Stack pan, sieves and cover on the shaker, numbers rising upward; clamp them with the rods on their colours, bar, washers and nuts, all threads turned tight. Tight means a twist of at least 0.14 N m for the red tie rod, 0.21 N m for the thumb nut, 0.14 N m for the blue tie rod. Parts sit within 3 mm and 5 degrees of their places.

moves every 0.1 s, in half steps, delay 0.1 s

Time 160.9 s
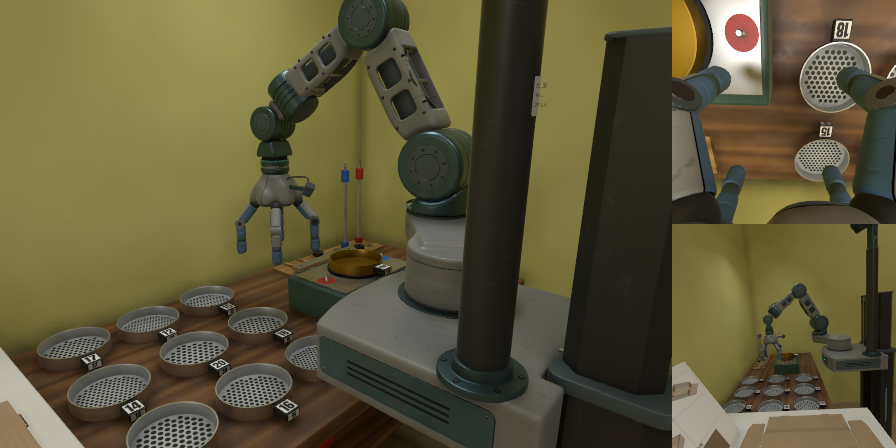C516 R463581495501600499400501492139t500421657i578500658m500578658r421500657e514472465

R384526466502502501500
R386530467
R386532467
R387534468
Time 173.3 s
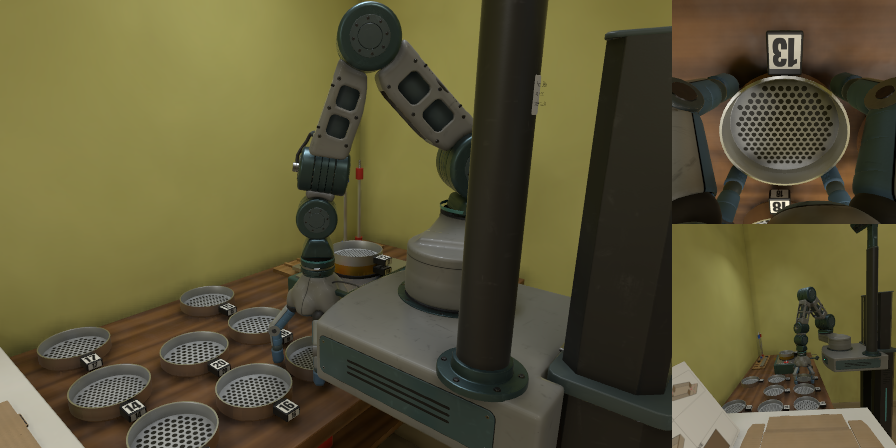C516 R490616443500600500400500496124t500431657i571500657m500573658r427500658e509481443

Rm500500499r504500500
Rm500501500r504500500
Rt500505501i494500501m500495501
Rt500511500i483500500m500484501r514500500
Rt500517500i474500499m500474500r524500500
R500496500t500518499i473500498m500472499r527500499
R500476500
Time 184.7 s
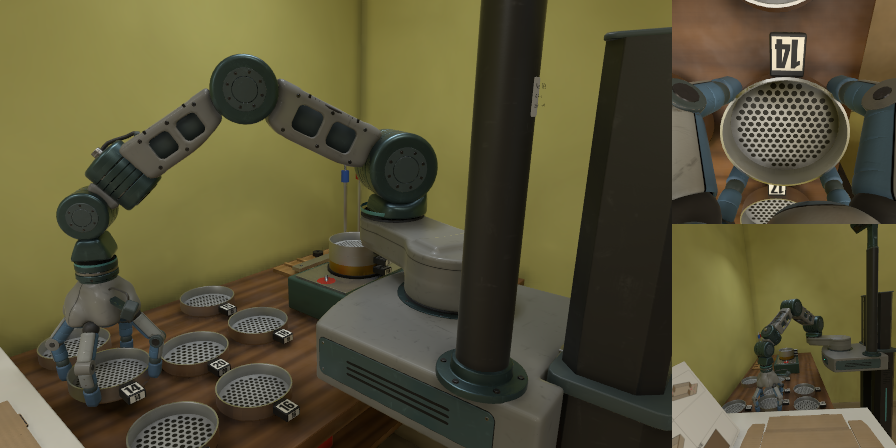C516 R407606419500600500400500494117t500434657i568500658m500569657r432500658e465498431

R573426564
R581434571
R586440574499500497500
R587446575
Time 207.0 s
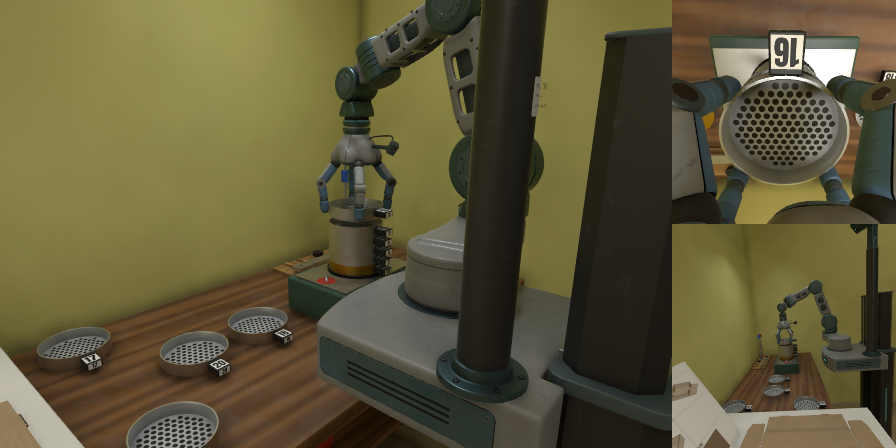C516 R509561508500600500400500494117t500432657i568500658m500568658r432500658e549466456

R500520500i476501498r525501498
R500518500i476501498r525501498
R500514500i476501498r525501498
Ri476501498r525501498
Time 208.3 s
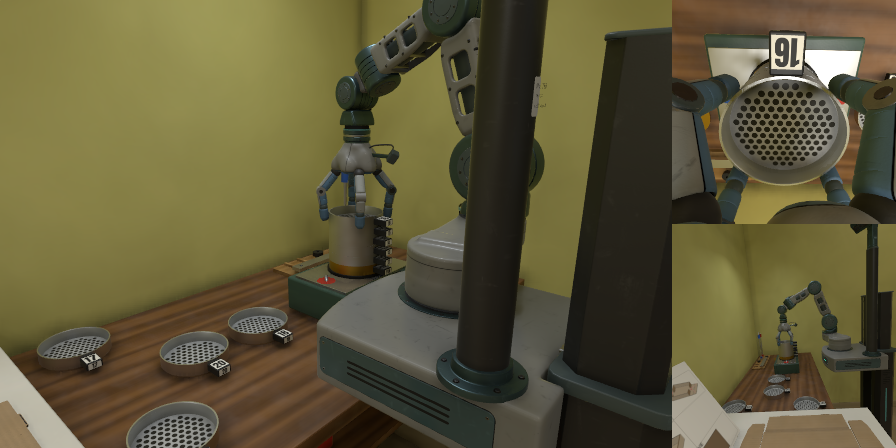C516 R509566508500600500400500493121t500430657i570500658m500570657r430500658e548467458

Rt500492500i508500500m500508500r492500500
Rm500505500
Rt500499500m500501500
hold
hold
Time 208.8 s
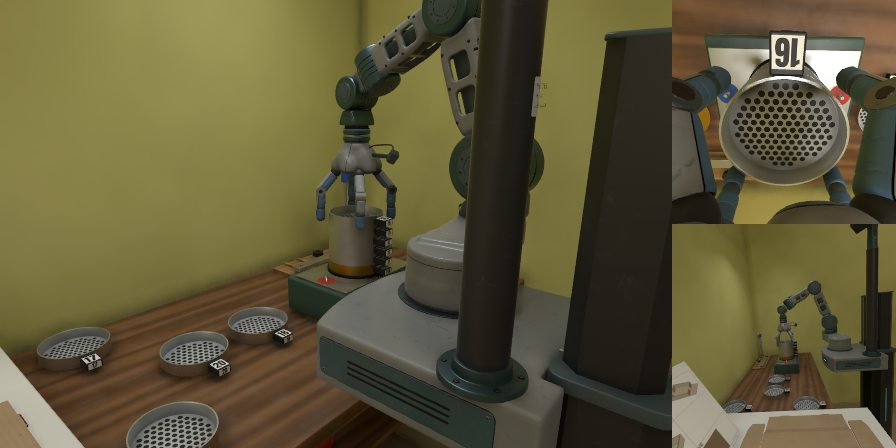C516 R509566508500600500400500493139t500421657i578500658m500579658r421500658e548467458

R500474500
R497448498
R476436489
R451438480
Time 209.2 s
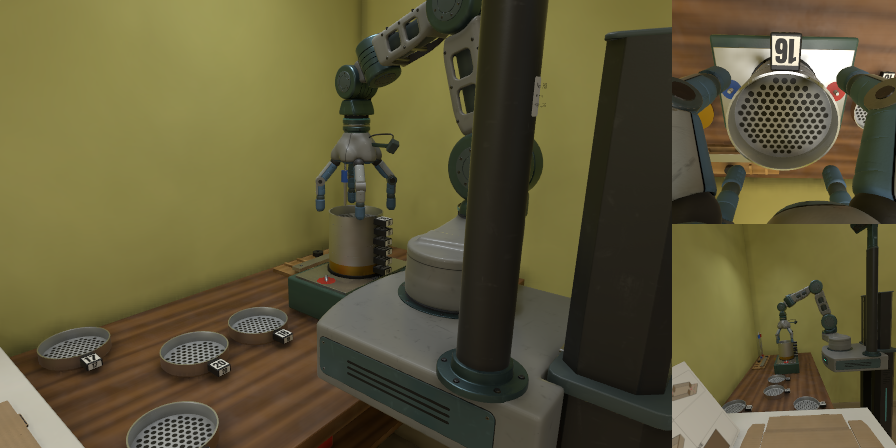C516 R508558508500600500400500493139t500421657i578500658m500579658r421500658e549466456

R420458470
R397482460
R386504456
R385518453
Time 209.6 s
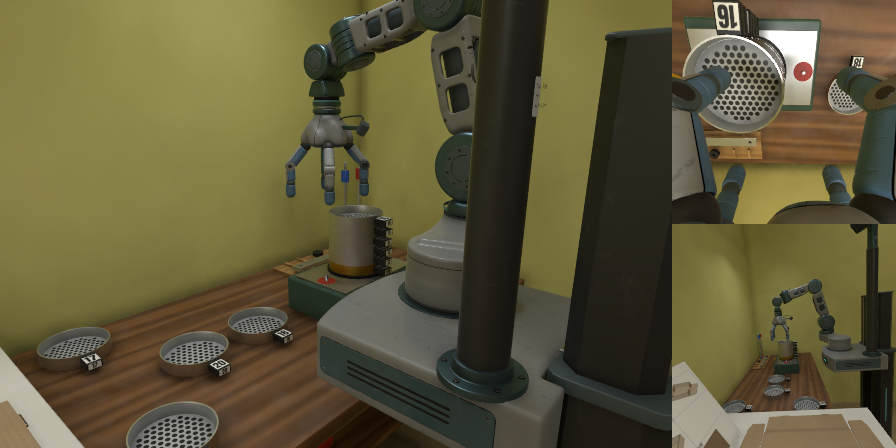C516 R490551501500600500400500493139t500421657i578500658m500579658r421500658e544465455

R389526455
R389530455
R390534456499502502500e420520513
R392536454e417526511
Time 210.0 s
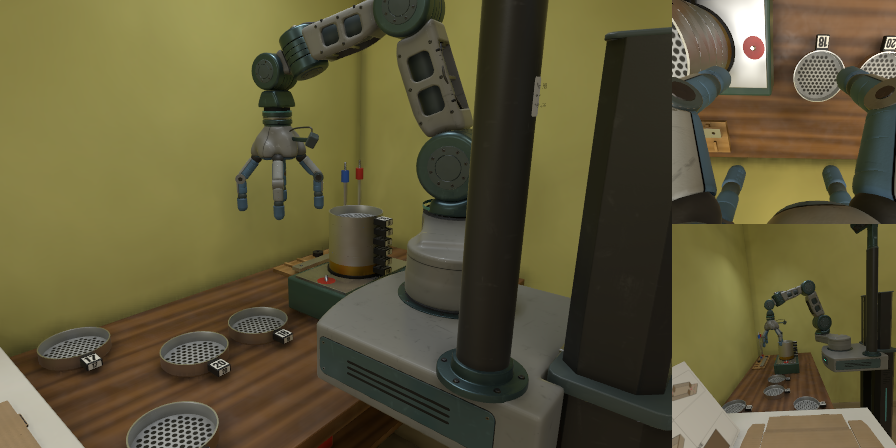C516 R465557490501600500400501494139t500421657i578500658m500579658r421500658e527467458

R393540455e415532507
R392542457e411530502
R392544457502500501500e408530496
R394544458e407536493
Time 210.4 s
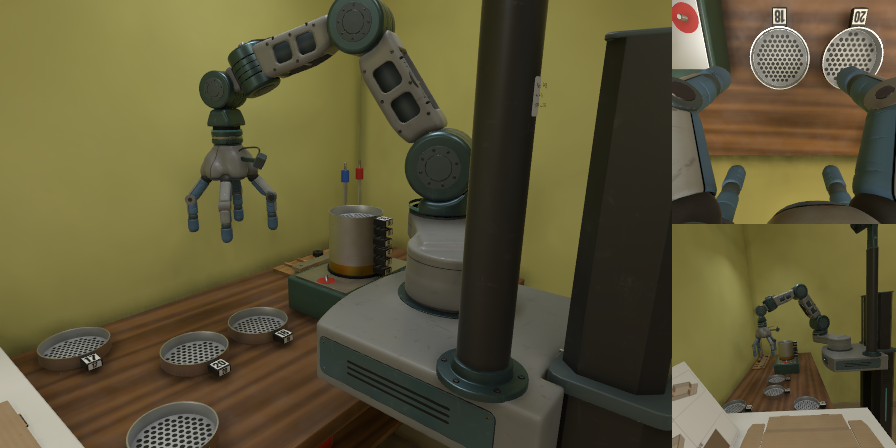C516 R442565481501600499400501494139t500421657i578500658m500579658r421500658e508474459

R397546458
R395548459
R395550459
R397552458501502503500
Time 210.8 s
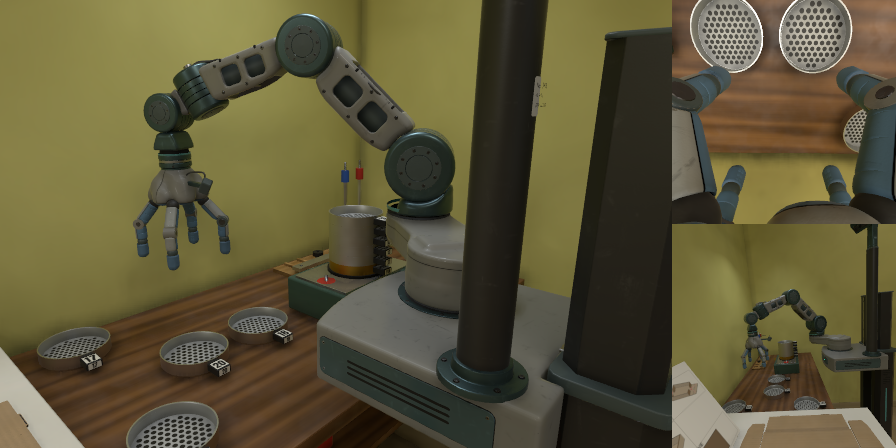C516 R419576471501600500400501495139t500421657i578500658m500579658r421500658e487483457

R397552458
R397552460
R397556460
R399558461
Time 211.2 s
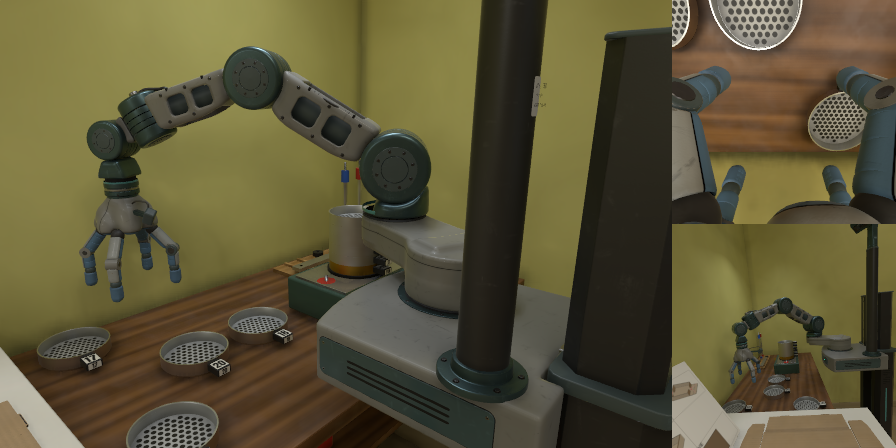C516 R397587462501600500400501495139t500421657i578500658m500579658r421500658e466495453

R403558462e416588468
R411558465
R431552475
R453540484
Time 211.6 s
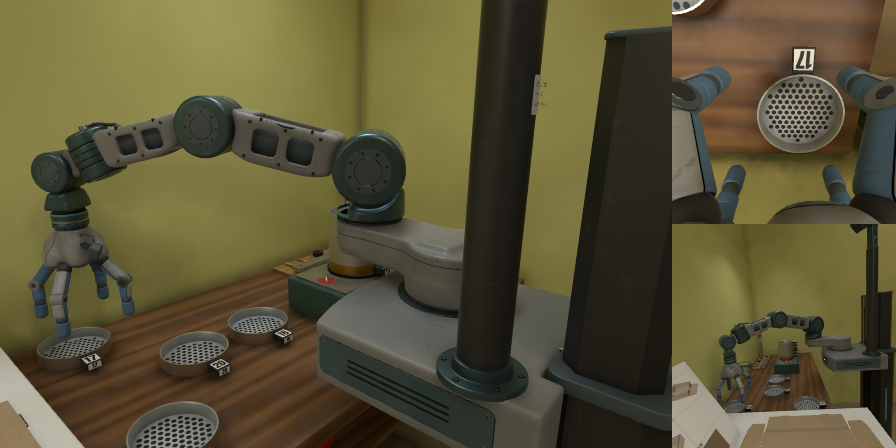C516 R377600453501600500400501495139t500421657i578500658m500579658r421500658e447514445

R477520495501502503500
hold
hold
hold
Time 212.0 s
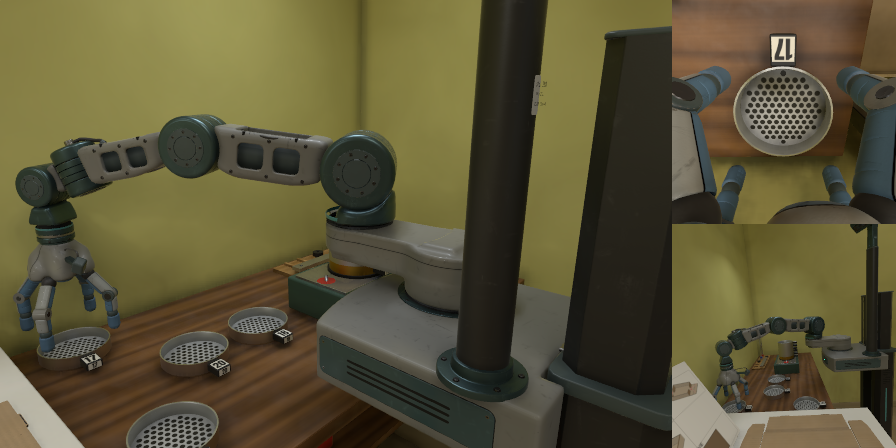C516 R373604452500600500400500496139t500421657i578500658m500579658r421500658e442521442

R502522501
R503544502
R502548501
R500538500
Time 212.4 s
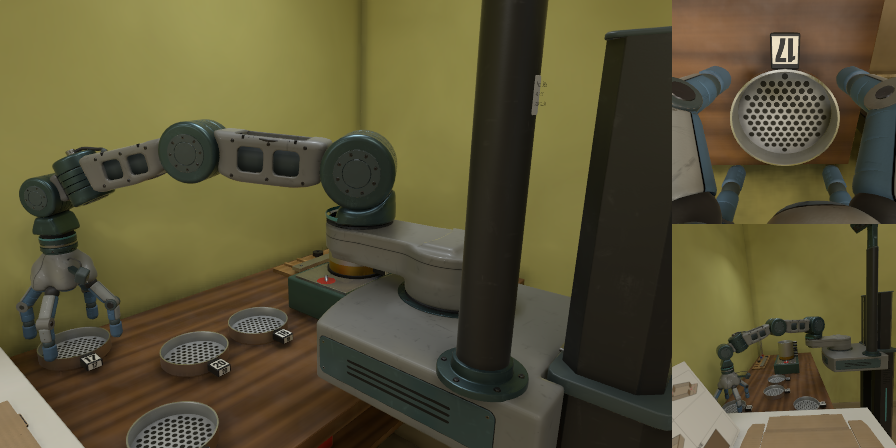C516 R373610452500600500400500496139t500421657i578500658m500579658r421500658e441523442

R500528500
R499520502500500500500
R500512500
hold
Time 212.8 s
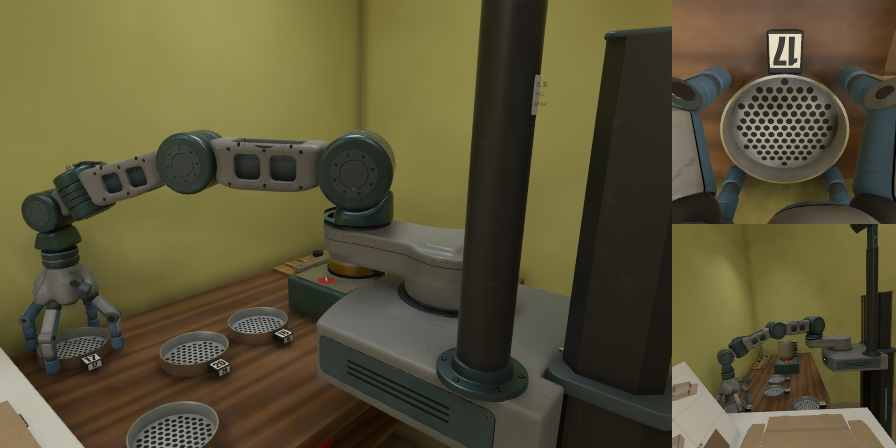C516 R373615452501600500400501496139t500421657i578500658m500579658r421500658e440527441

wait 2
Rt500505500i496500500m500496500r504500500
hold
Rt500505500m500496500
Rt500505500i496500500m500496500r504500500
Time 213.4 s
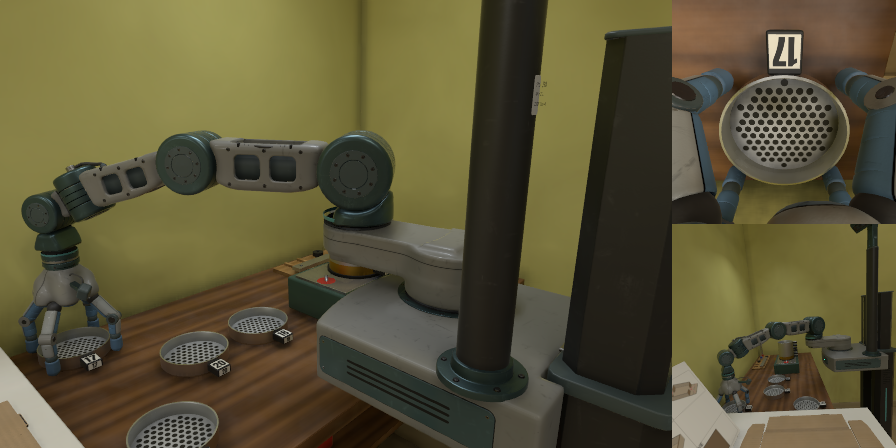C516 R373616452500600500400500496133t500425657i576500658m500576658r424500658e440528441

Rt500505500i496500500m500495500
Rt500505500i496500500r504500500
Rt500505500i496500500m500495500r504500500
Rt500500501i496500500m500495500
Rt500499500i496500500m500501500r504500500
Ri501500500m500501500r504500500
Ri500500499m500499500r499500500
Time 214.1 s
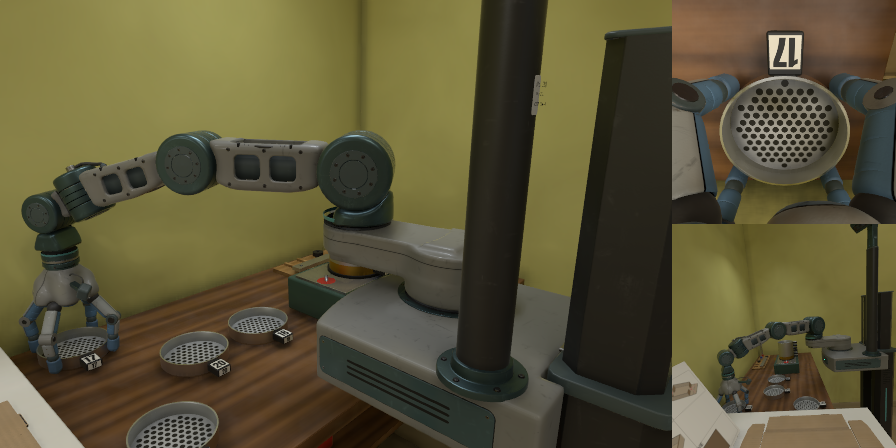C516 R373616452500600500400500496122t500430657i571500657m500571657r430500658e440528441

Rt500506500i490500500m500489500r509500500
Rt500513500i479500500m500479500r519500500
Rt500517500i473500499m500472499r527500499
R503496502
R517482506
R534462514i474500499
R559442526
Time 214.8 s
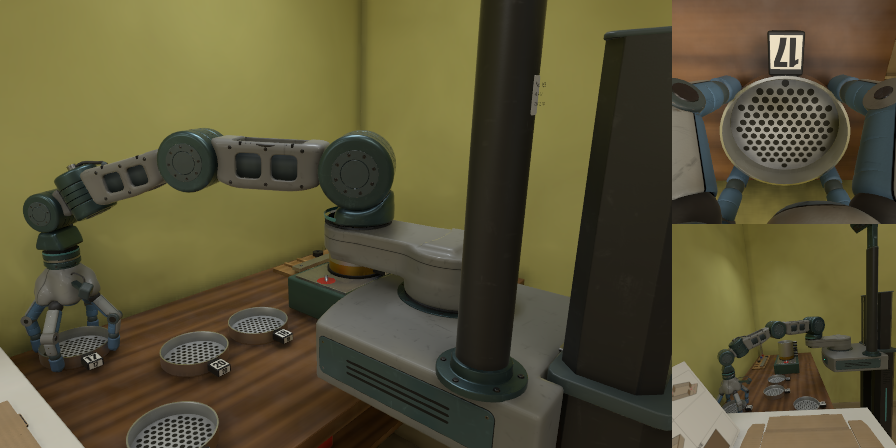C516 R374614453501600500400501496117t500433657i569500657m500569658r433500658e442525442

R581432533e571416541
R592430538
R597430538
R597432538
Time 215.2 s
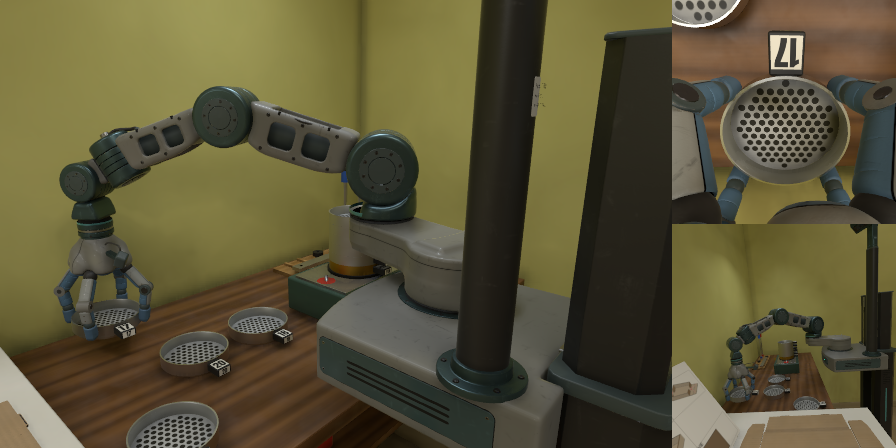C516 R390601459500600500400500496117t500433657i568500658m500569658r433500658e456508450

R597434538
R597436541
R600438540499498497500
R600438540
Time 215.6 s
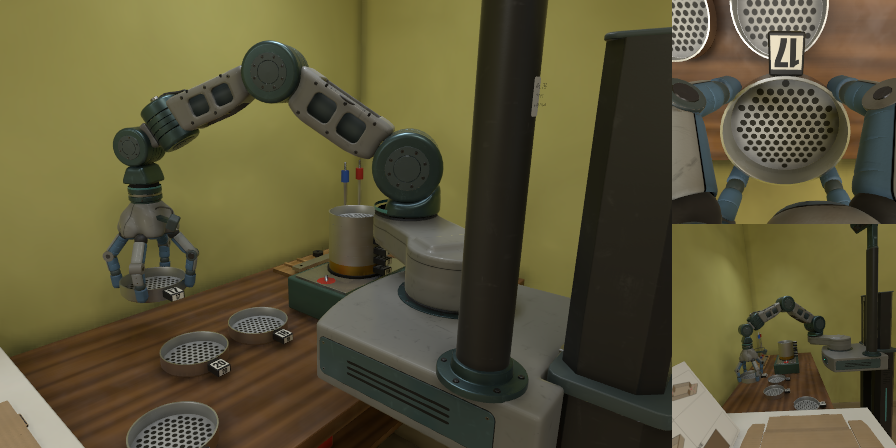C516 R411587468499600500400499496117t500433657i568500658m500569658r433500658e475491456

R599438542
R599440542e597456512
R602442541
R602442541
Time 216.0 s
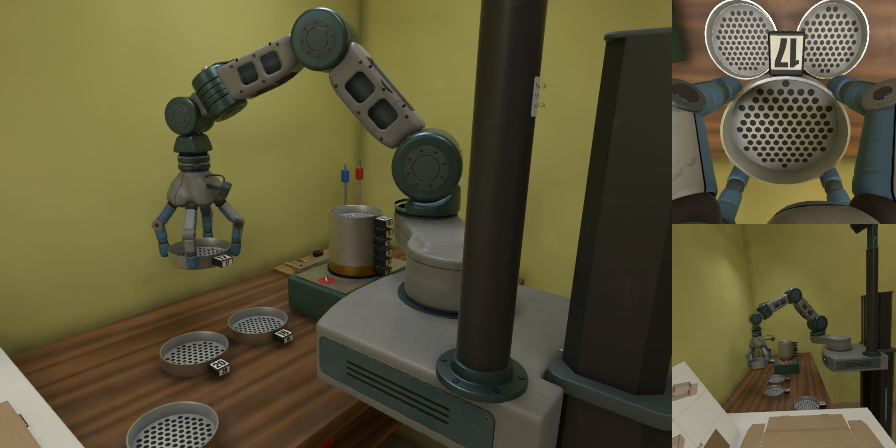C516 R432574477500600500400500495117t500433657i568500658m500569658r433500658e496479459

R602444541
R603446542
R603448542
R602450544
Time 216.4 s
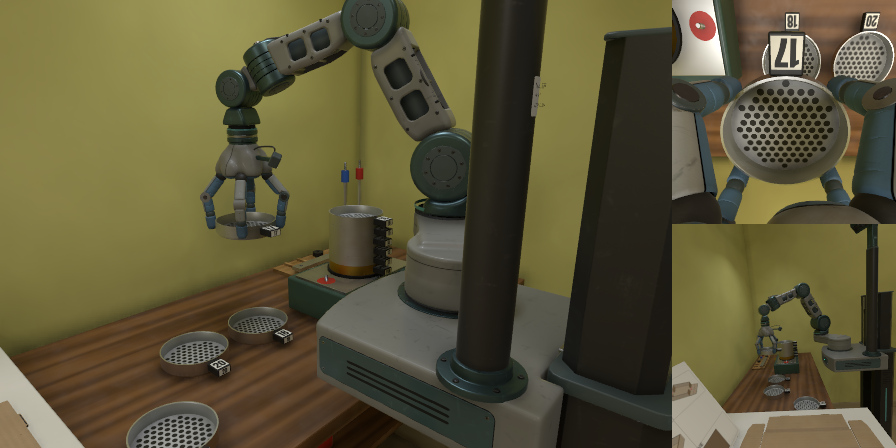C516 R454562486500600500400500495117t500433657i568500658m500569658r433500658e516471459

R604452545
R607456545
R607462545
R608468546i475501499r525501499
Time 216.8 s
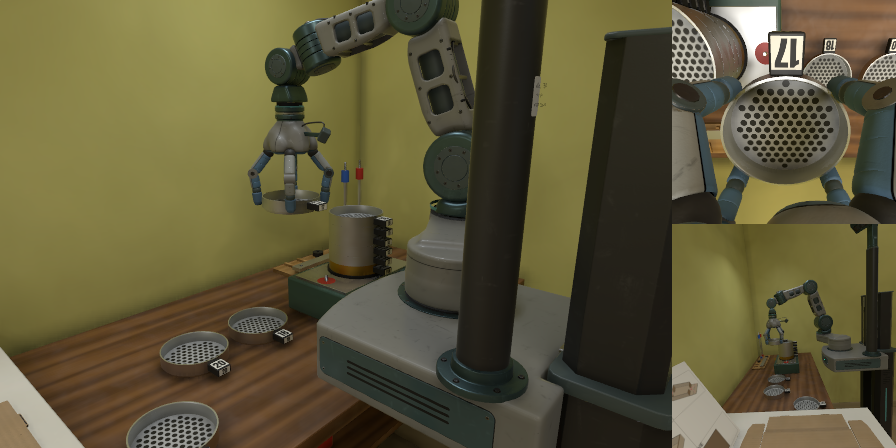C516 R477552495500600500400500495117t500433657i568500658m500569658r433500658e535466457

R608476546i475501499r525501499
R605498541i475501499r525501499
R591518537i475501499r525502499
R559534523i475502499m499473499r525502499
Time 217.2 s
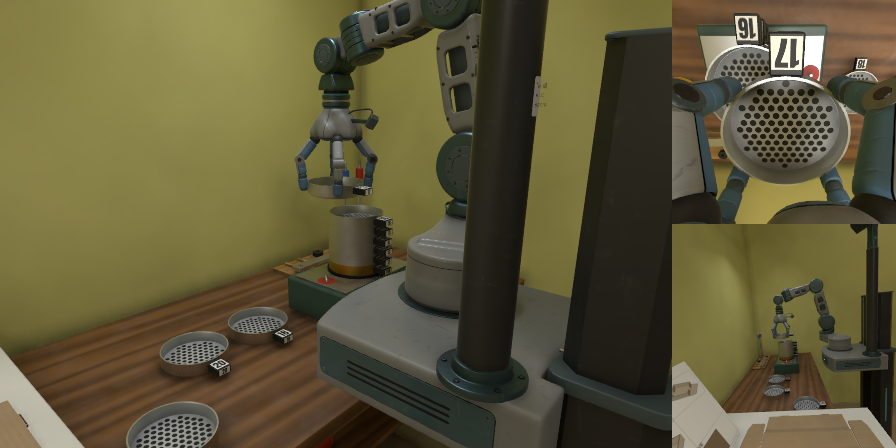C516 R500548505500600500400500495117t500433658i568500658m500569658r433500658e548465454

R527540513500498500500i475502499m499473499r525502499
R508528503i475502499m499472499r525502499
R502508501501500498500i475502499r525502499
Ri475502499m499472499r525502499
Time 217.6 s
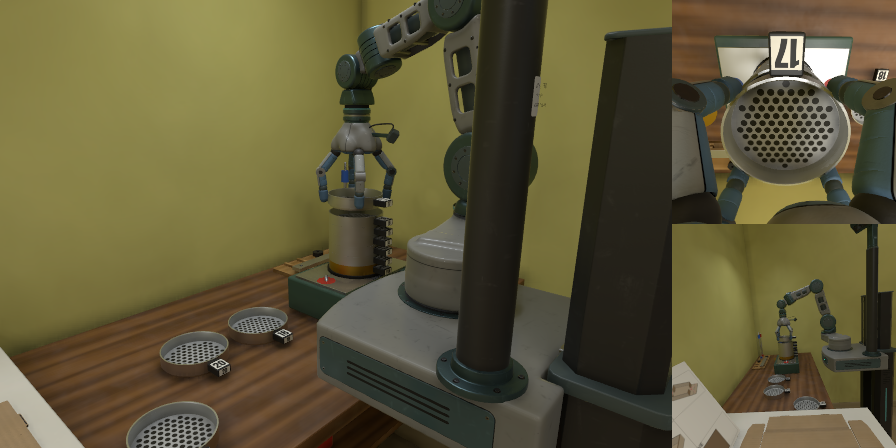C516 R509555508500600500400500494117t500434658i568500658m500570658r433500658e550465455

Ri475502498m499472498r525502498
Ri475502498m499472498r525502498
Ri475502499m499472499r525502499
R501500498i475503499m499472499r525503499
R503504499i475503499m499472499r525503499
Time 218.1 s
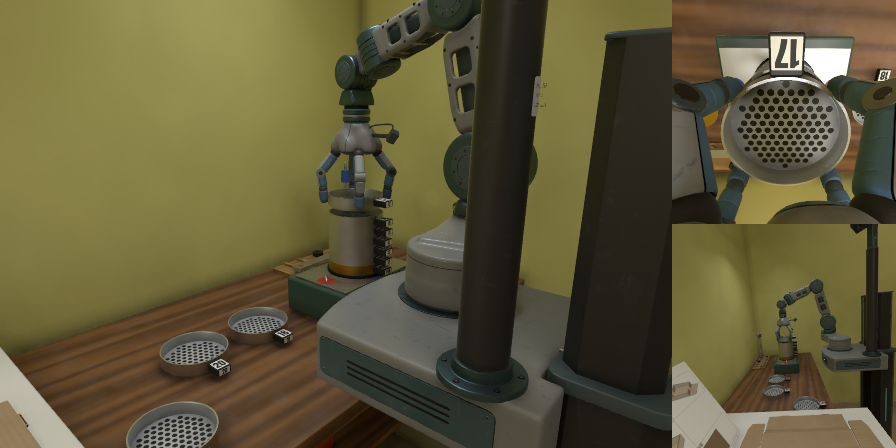C516 R509555508501600500400501495117t500434658i568500658m500570658r433500658e550465455

R503510499i475503498m499472498r525503498
R503518499i475503498m499472498r525503498e503508507
R500520500i475503499m499472499r525503499
R501516498i475503499m499472499r525503499
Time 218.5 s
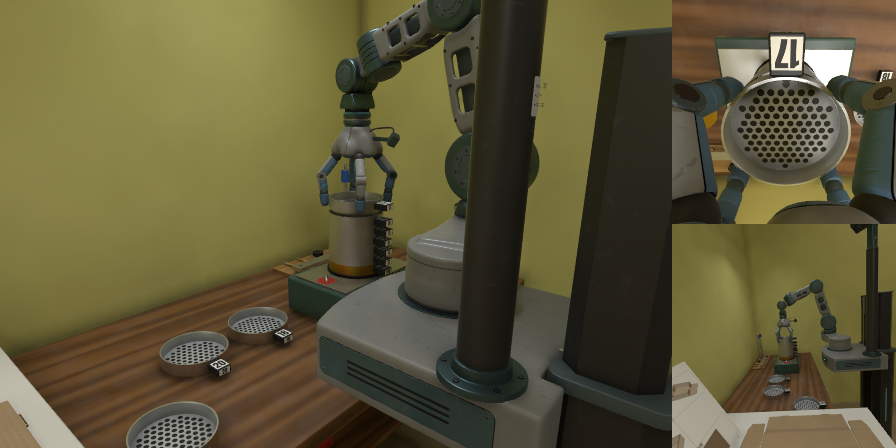C516 R509558508501600500400501495117t500434658i568500658m500570658r433500658e550466455

R500508500i475503499m499472499r525503499
R500502500i475503498m499472498r525504498
Ri475504498m499472498r525504498
R500500500i475504498m499472498r525504498
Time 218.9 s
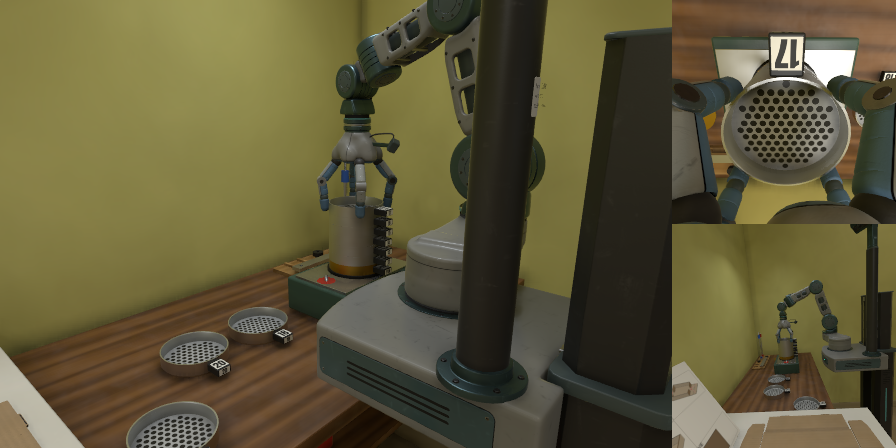C516 R509560508500600500400500495117t500434658i568500658m500570658r433500658e550466456

Ri475504499m499472499r525504499
Rt500507500i487502500m499486500r512502500
Rt500499500i500500499m500500499r500500499
Rt500498500i502500500m500502500r498500500
R500500500t500496500i504500500m500504500r496500500
Rt500489500i509500501m500509501r490500501
Ri509500500m500509500r491500500
Ri505500500m500503500r494500500
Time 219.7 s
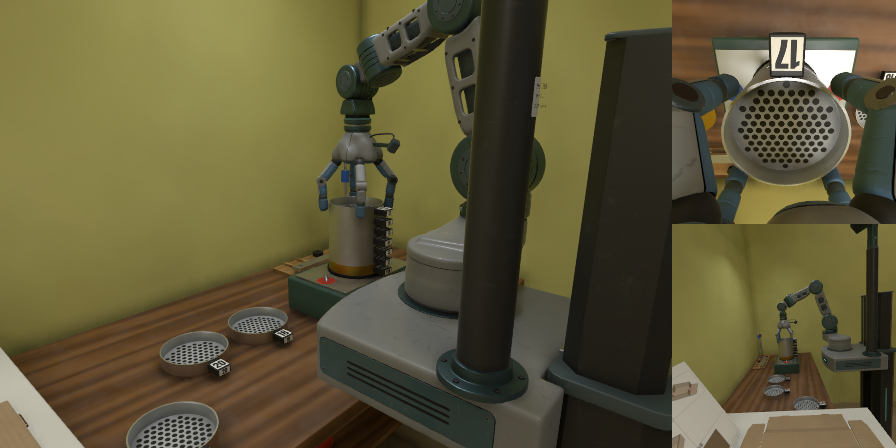C516 R509560508501600500400501495129t500428658i573500657m500575657r427500658e550466456

hold
hold
hold
R500476500
R495450497
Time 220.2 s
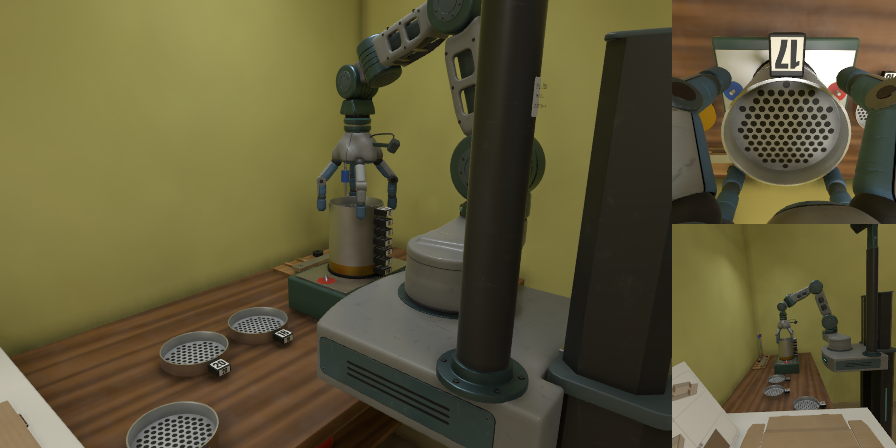C516 R509560508501600500400501495138t500422658i578500658m500578658r422500658e550466456

R476432485
R453430473
R427446458
R410470445
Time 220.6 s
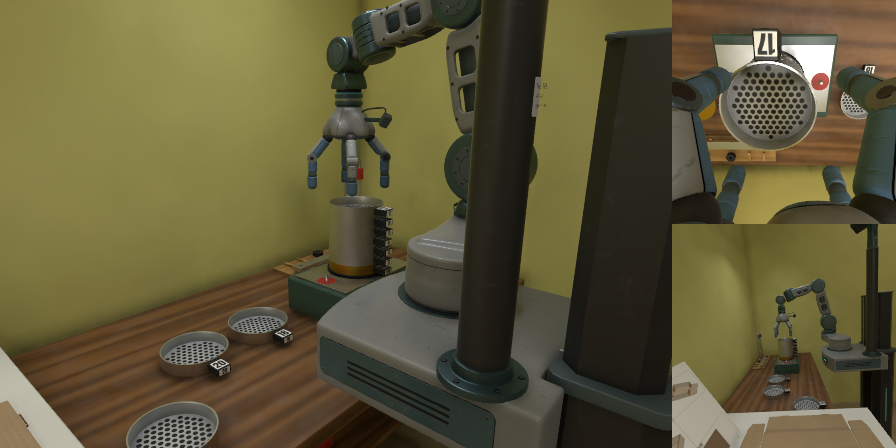C516 R502546504500600501400500495138t500421658i578500658m500578658r422500658e550465452

R400496438
R400516438
R405538441
R411556446
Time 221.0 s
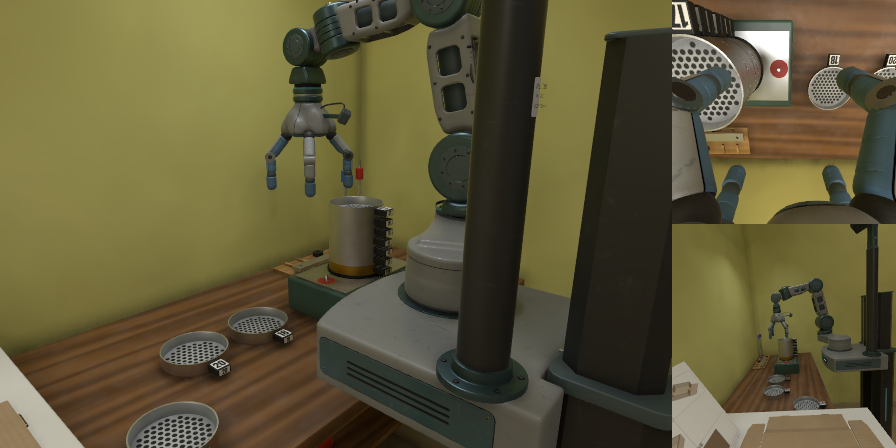C516 R481546491501600500400501495138t500421658i578500658m500578658r422500658e542465452

R423572450
R431584456
R443596463e434528515
R452604472
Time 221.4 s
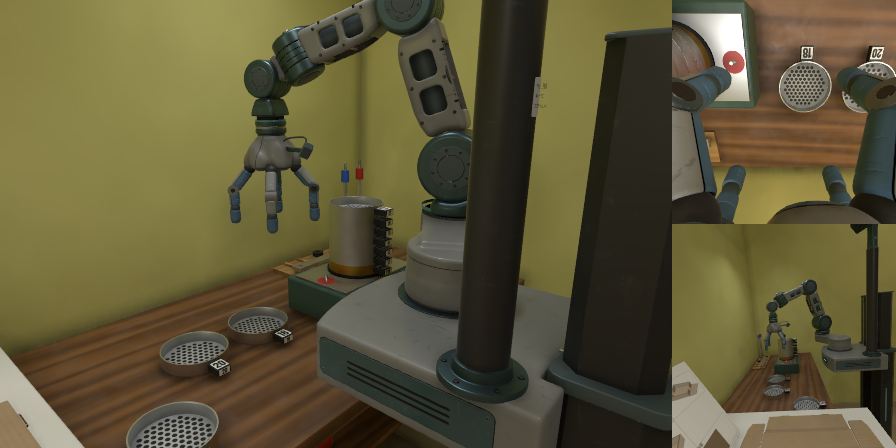C516 R465562480502600500400502495138t500421658i578500658m500578658r422500658e527467455

R465612477
R472614484
R482614491
R490608494
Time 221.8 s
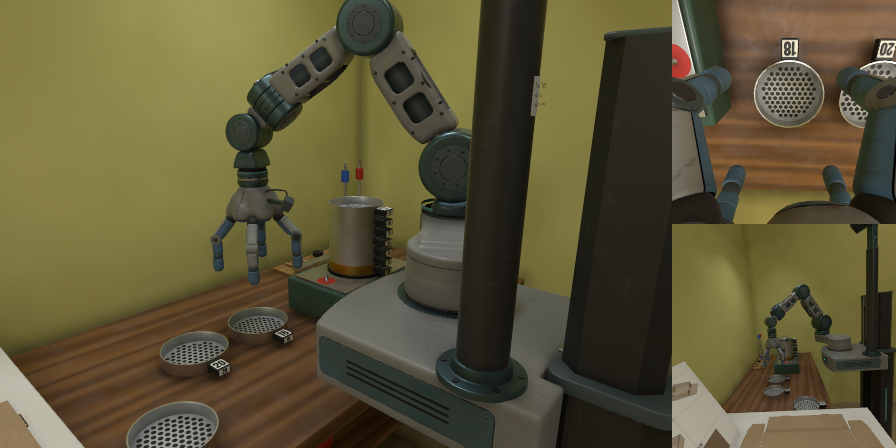C516 R457586476502600500400502495138t500421658i578500658m500578658r422500658e512475458

R497588498
R500562500
R502530501
R502510501
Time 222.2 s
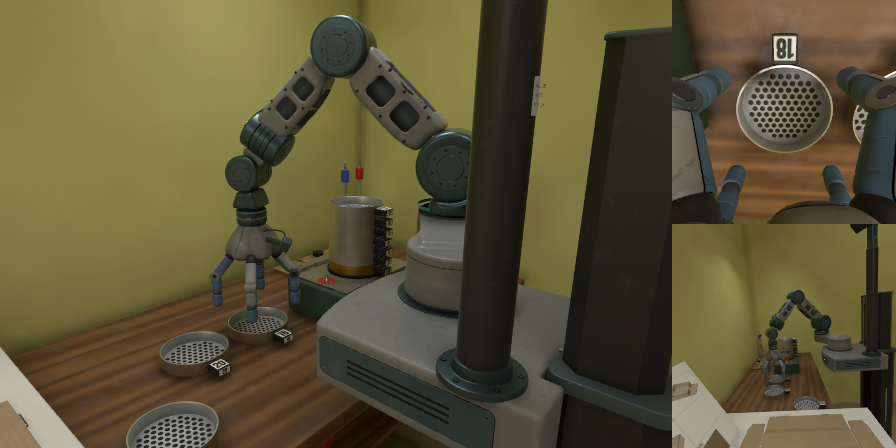C516 R457603475501600500400501495138t500421658i578500658m500578658r422500658e501483461

hold
hold
R501522498
R499542497
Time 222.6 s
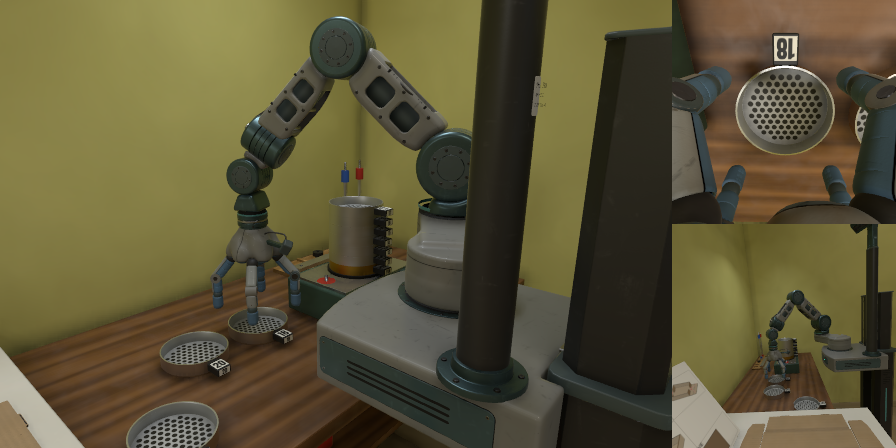C516 R457604475500600500400500495138t500421658i578500658m500578658r422500658e501483461

R498548499
R500540500e488526504
R503530499
R502520501
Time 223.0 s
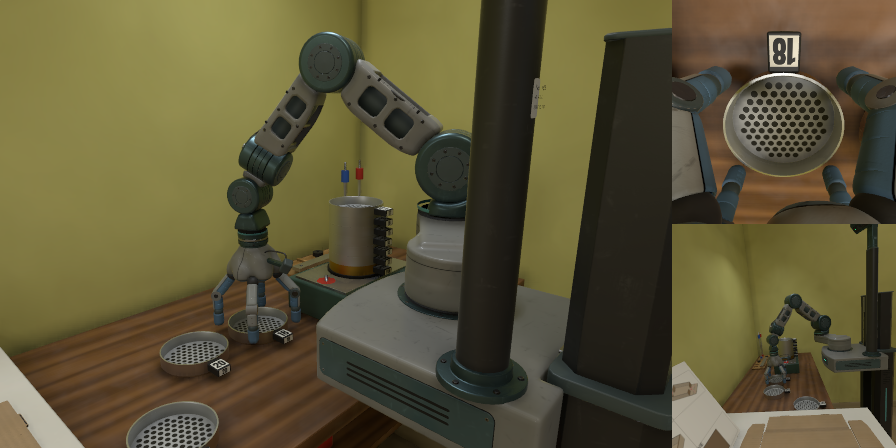C516 R457614475501600500400501495138t500421658i578500658m500578658r422500658e496489462

R498510499
R500504500
hold
hold
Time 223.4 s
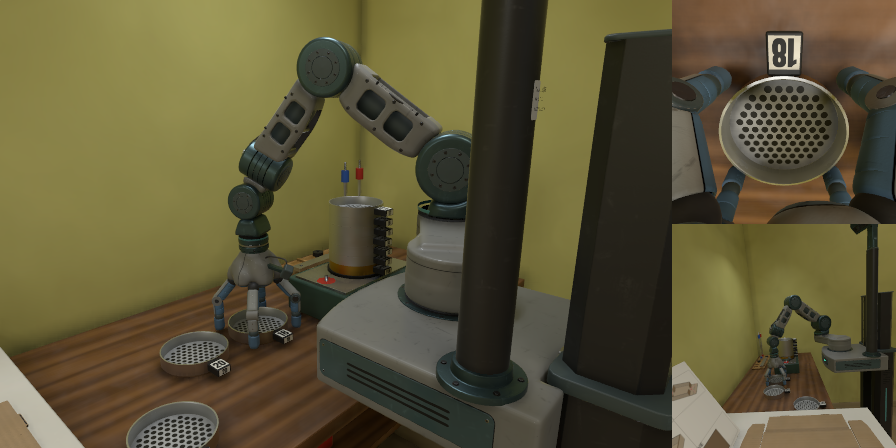C516 R457615475501600500400501495138t500421658i578500658m500578658r422500658e495491462

Rt500505500i495500500m500495500r504500500
hold
Rt500505500i495500500m500495500
Rt500505500i495500500m500495500r504500500
Rt500505500i495500500m500495500
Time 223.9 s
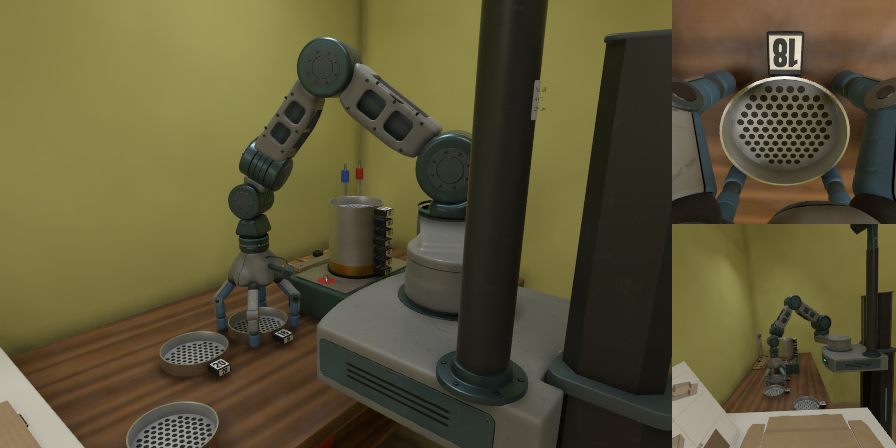C516 R457615475501600500400501495128t500427658i574500657m500574657r425500658e495491462

Rt500505500i495500500m500495500r504500500
Rt500505500i495500500m500495500r504500500
Rt500499500i499500500m500499500
Rt500499500r504500500
Rr499500500
Rt500507500i490500500m500490500r508500500
Rt500514500i479500500m500480500r518500500
Rt500519500i472500499m500472499r527500499
hold
R500486500
